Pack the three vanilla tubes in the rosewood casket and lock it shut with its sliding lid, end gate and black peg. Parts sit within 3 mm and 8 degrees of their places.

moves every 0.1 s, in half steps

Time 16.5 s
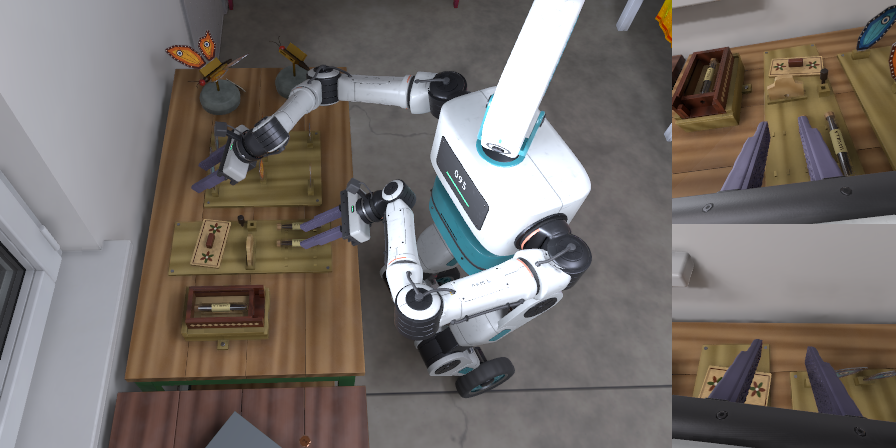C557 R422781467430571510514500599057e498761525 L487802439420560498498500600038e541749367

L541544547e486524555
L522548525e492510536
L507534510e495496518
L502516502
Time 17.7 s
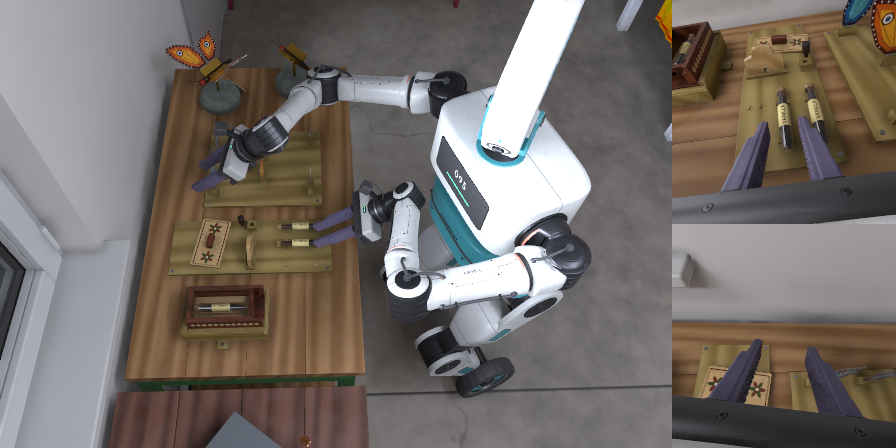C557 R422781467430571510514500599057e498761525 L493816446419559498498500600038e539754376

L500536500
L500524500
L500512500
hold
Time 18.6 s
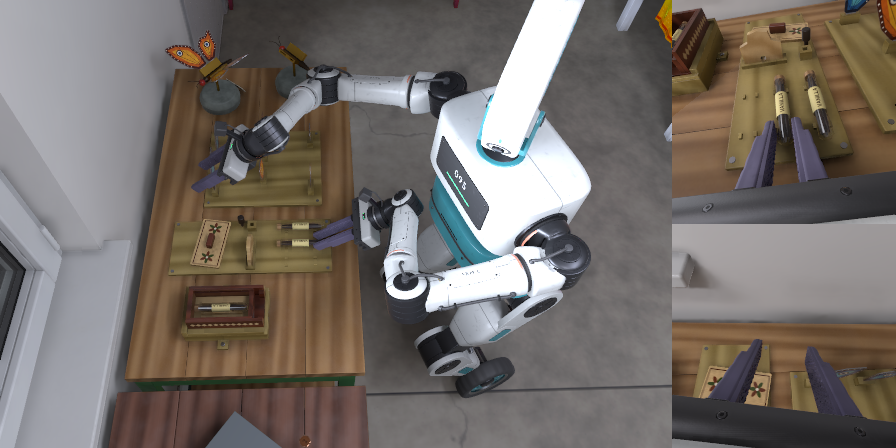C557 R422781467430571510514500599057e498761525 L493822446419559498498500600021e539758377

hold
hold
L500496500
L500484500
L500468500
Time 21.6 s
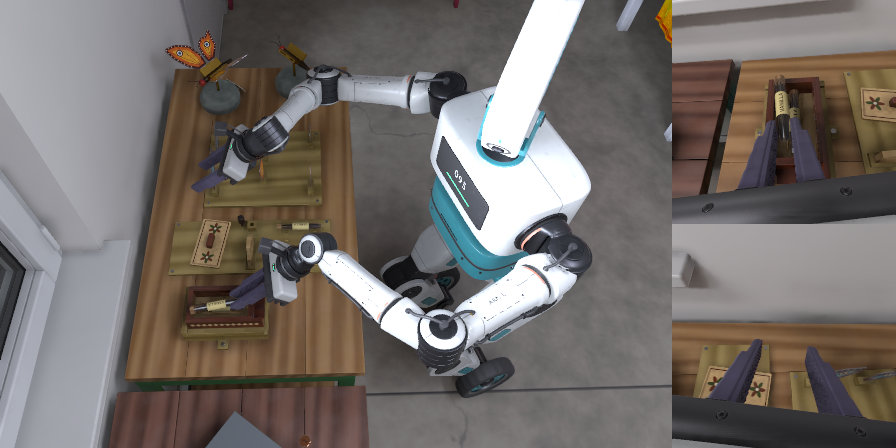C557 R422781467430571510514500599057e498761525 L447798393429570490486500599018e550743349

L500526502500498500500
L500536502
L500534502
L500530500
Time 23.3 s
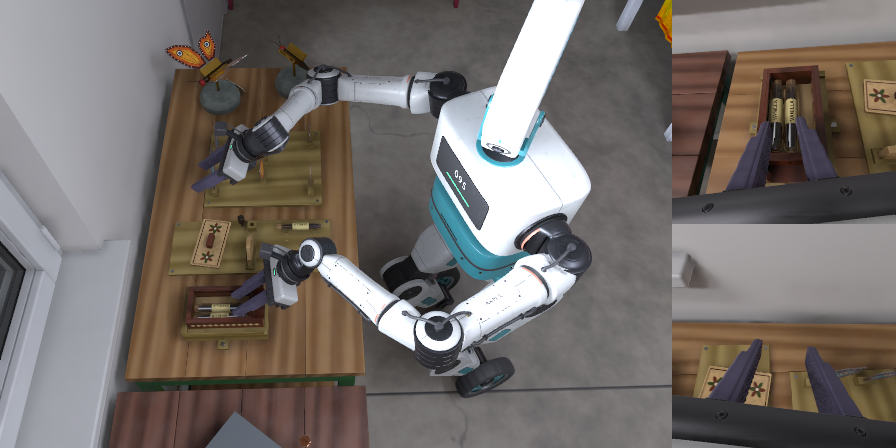C557 R422781467430571510514500599057e498761525 L448803394430571490486500599038e549747350

L522448531
L540478559500502504500e495480510
L553498580500506506500
L561506586500506506500
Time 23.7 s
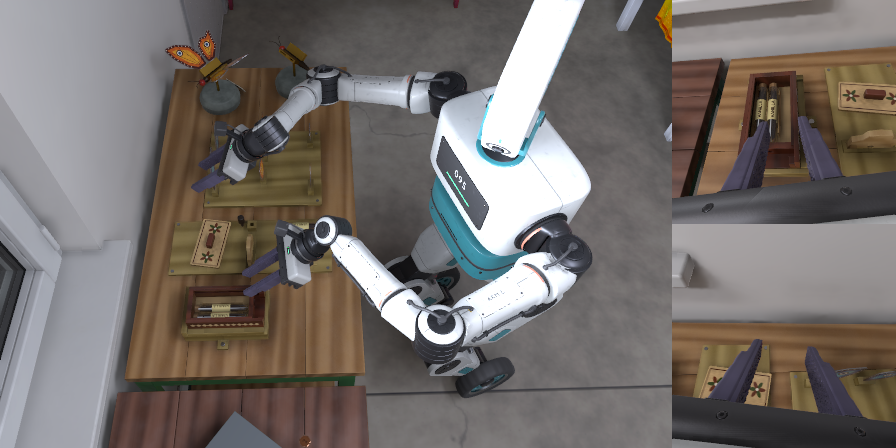C557 R422781467430571510514500599057e498761525 L456797406427568491488500599038e549742351

L563510588500504504500
L562512592500504504500
L562510590500506506500
L562510590500506506500e477506555
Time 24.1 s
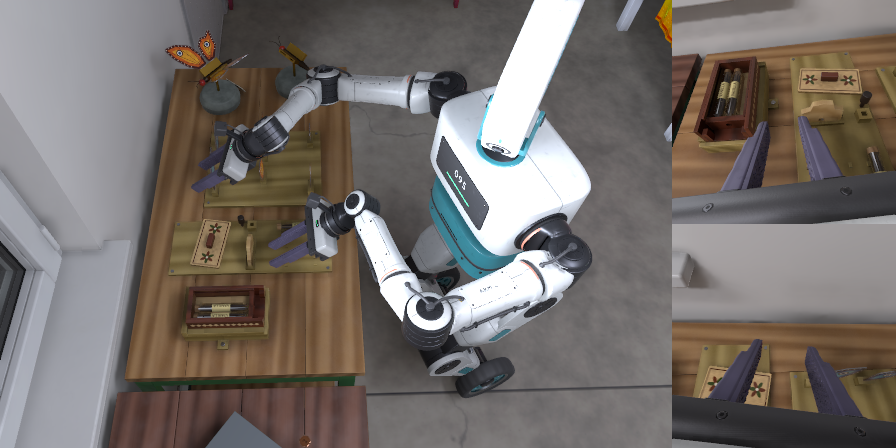C557 R422781467430571510514500599057e498761525 L468799423425566493491500600038e544744359

L562510590500504506500e476502561
L562510590500504506500
L563510588500506506500
L563512588500506504500
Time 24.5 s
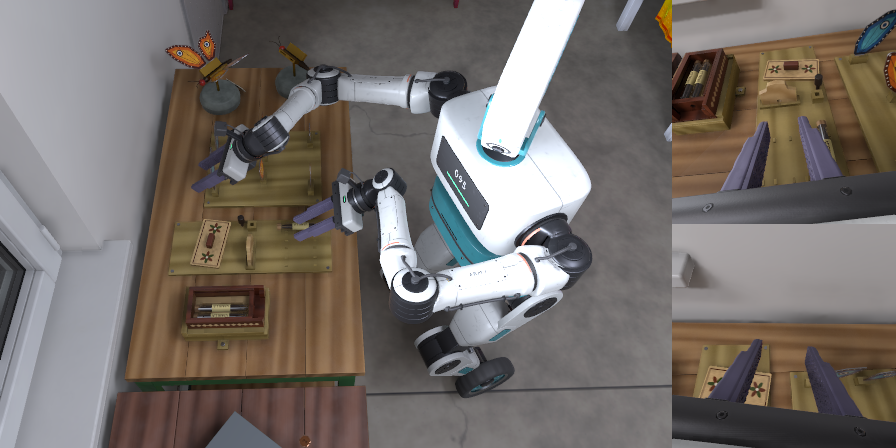C557 R422781467430571510514500599057e498761525 L483801445421561496495500600038e539746373

L553522580500504504500
L540538561500504504500
L526544538
L511538517
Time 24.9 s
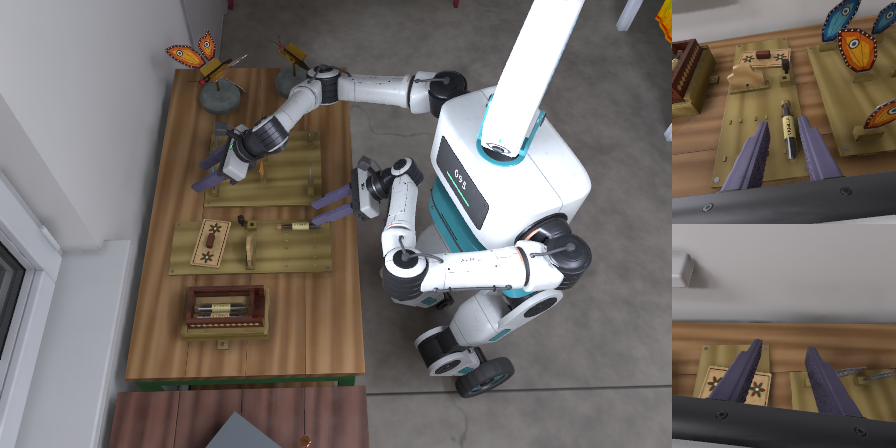C557 R422781467430571510514500599057e498761525 L492808458419559498498500600038e538752387

L504524504
L500510500
hold
hold
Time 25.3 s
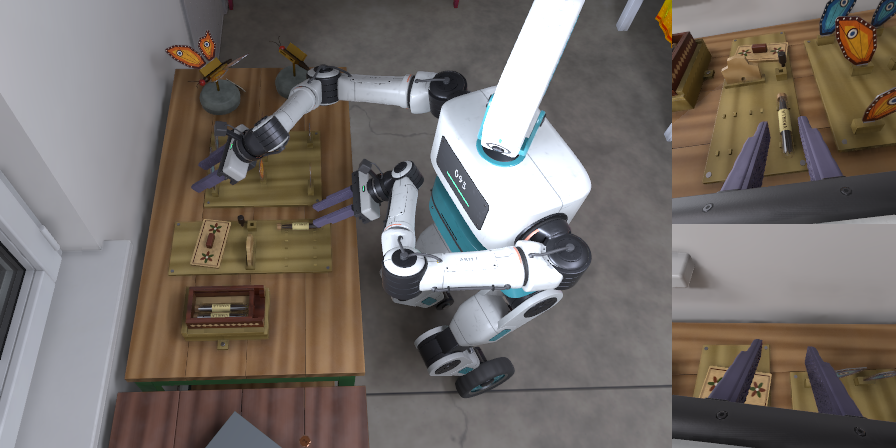C557 R422781467430571510514500599057e498761525 L492811459419559498498500600038e538754388

L500512498e500498502
L500526498
L500538500
L500542500
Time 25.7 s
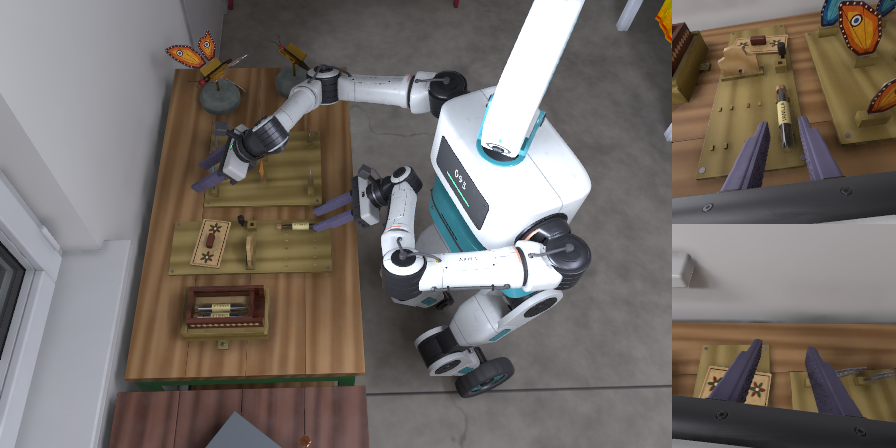C557 R422781467430571510514500599057e498761525 L492816459419559498498500600038e538755388

L500534500
L500524500
L500512500
hold
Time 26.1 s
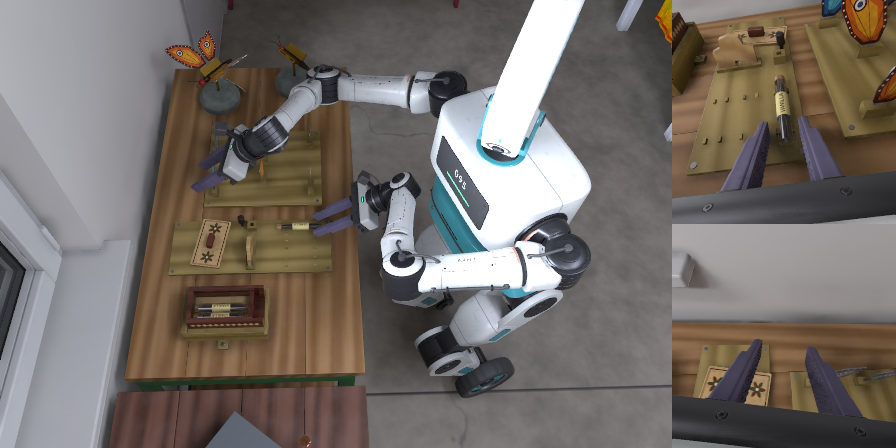C557 R422781467430571510514500599057e498761525 L492821459419559498498500600038e538758389

hold
L500500500500500500477
L500500500
hold
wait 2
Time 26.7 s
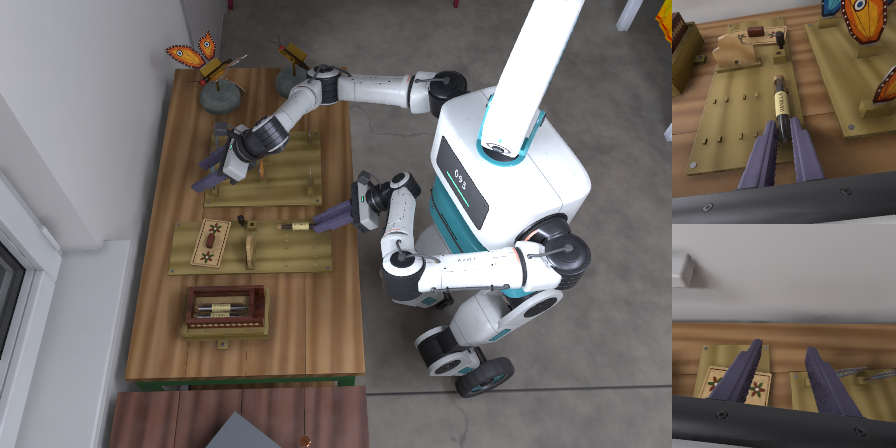C557 R422781467430571510514500599057e498761525 L492821459419559498498500600018e538758389

hold
L500490500
L500474500
L500448500
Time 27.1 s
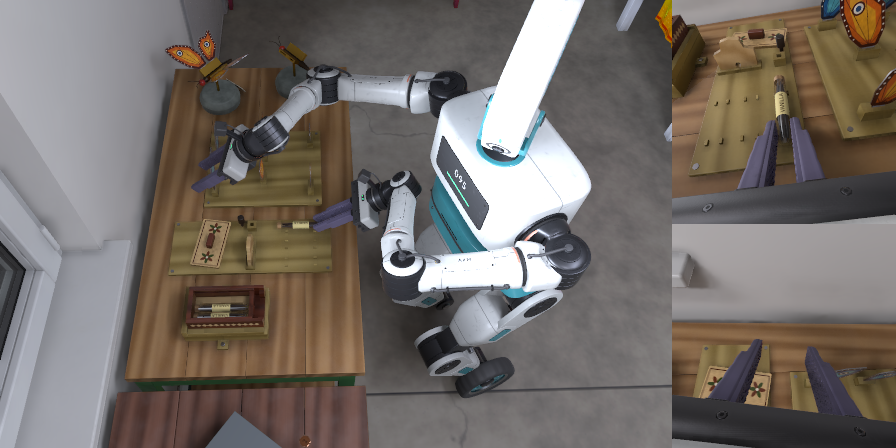C557 R422781467430571510514500599057e498761525 L493819459419559498498500600018e538757389

L498420500
L493406490
L482410473500500498500
L465432454500502496500e508452442
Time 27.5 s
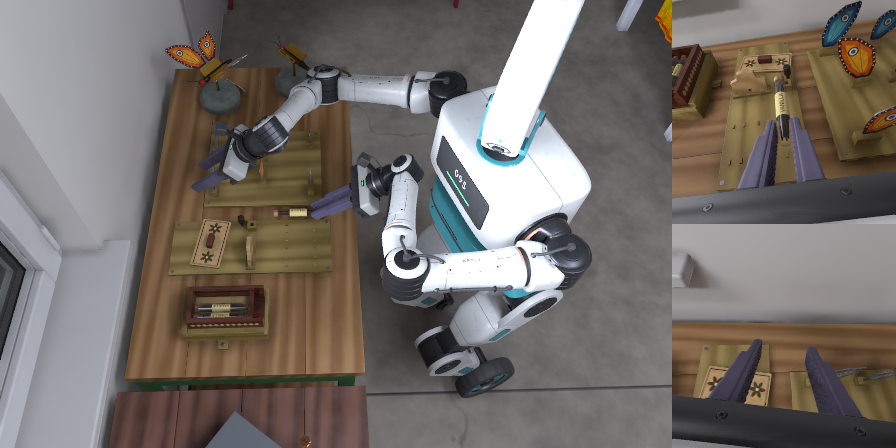C557 R422781467430571510514500599057e498761525 L491801456420560498498500600018e538748383

L446464432498504496500
L435486418498506496500
L433494412500506494500
L435498414500504494500
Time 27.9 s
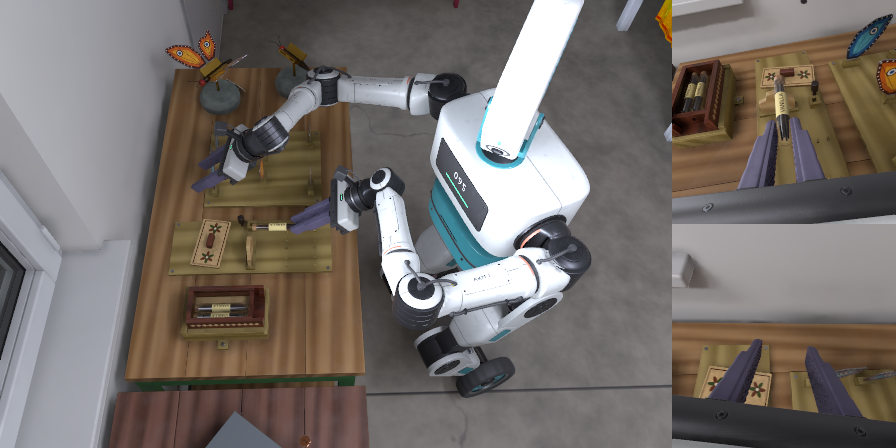C557 R422781467430571510514500599057e498762524 L478796439422563501502500600018e542743365

L435500414500504494500e528494432
L433500414500504496500e528492442
L433498414500506496500
L435500414498506494500
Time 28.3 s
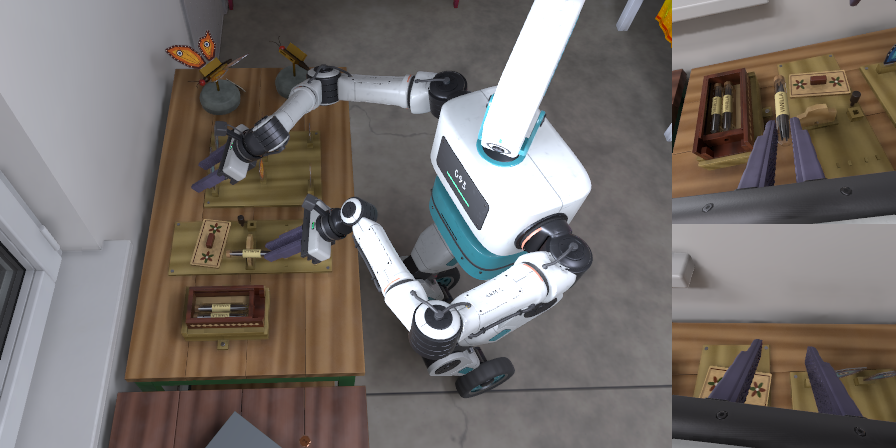C557 R422781467430571510514500599057e498761525 L464795421425566504506500600018e548742352

L435498412498504494500
L439498418500504494500
L444502428500504496500
L459508447500504498500
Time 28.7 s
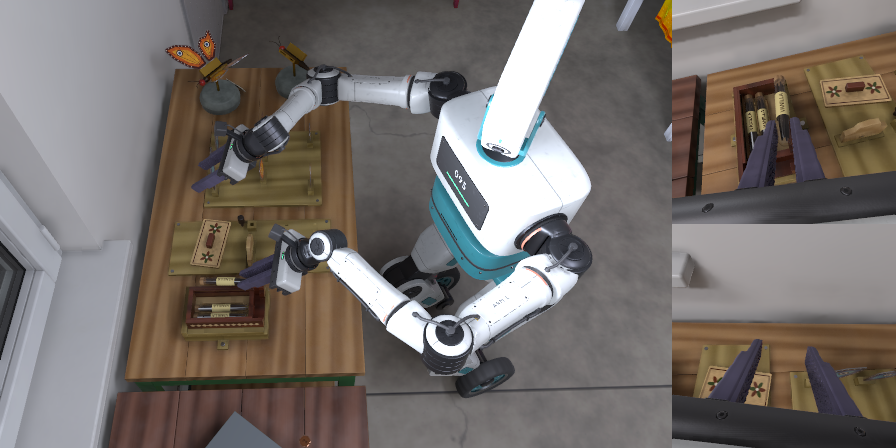C557 R422781467430571510514500599057e498761525 L450795403429570507509500600018e552743346

L478516471
L493516488498500500500
L498510498
hold
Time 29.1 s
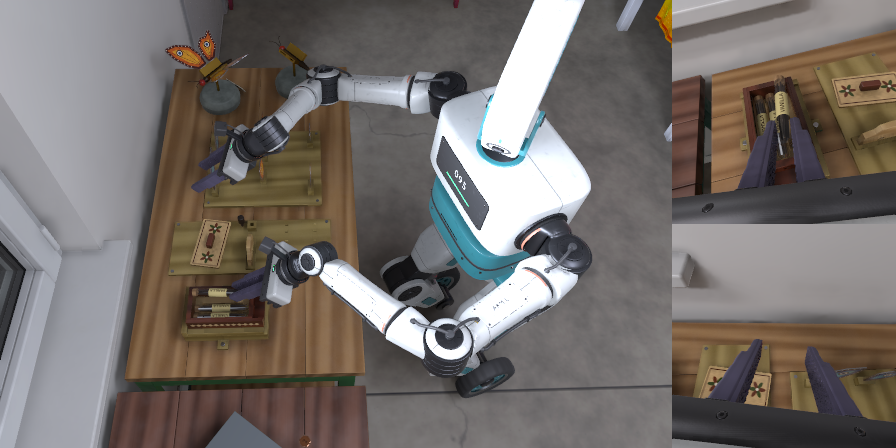C557 R422781467430571510514500599057e498761525 L447798399429570507510500599018e552745346

hold
hold
L500512500
L500524500e500506500
L500534500e498512502
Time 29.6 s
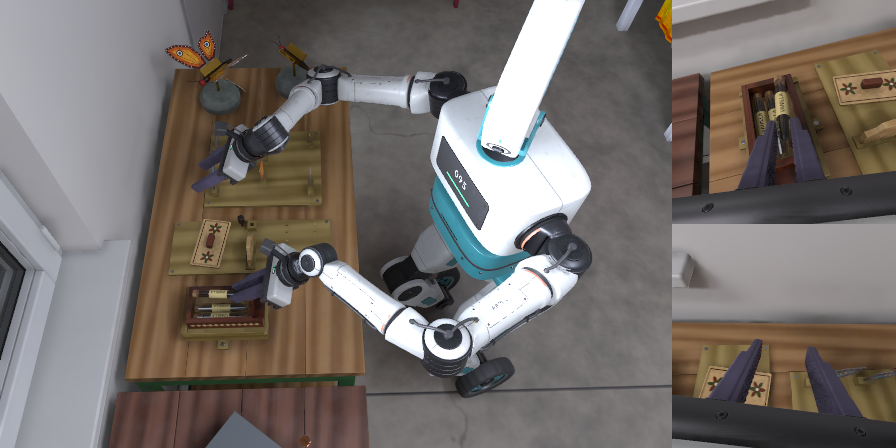C557 R422781467430571510514500599057e498761525 L447801399429570507510500600018e552746346

L500534500e498516502
L500532500e498516502
L500524500500500498505
L500514500
